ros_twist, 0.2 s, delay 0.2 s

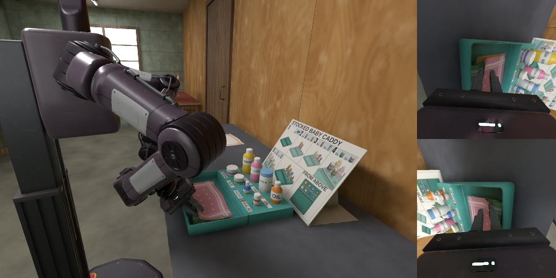R 334 -230 43, 67 -11 -73, -72 13 -68, 14. L 369 -35 43, 68 -12 -73, 72 -13 69, 14. Base. Camera 103 -773 493, 42 85 -32, 90 -44 1

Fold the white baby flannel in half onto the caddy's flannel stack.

right_twist: {linear: {x: -0.023, y: 0.003, z: 0.032}, angular: {x: 0.00, y: 0.06, z: 0.00}}
right_gripper: {position: 0.017}
left_twist: {linear: {x: -0.017, y: 0.005, z: 0.035}, angular: {x: -0.01, y: 0.05, z: -0.01}}
left_gripper: {position: 0.017}
cmd_vel: {linear: {x: 0.000, y: 0.000}, angular: {z: 0.00}}
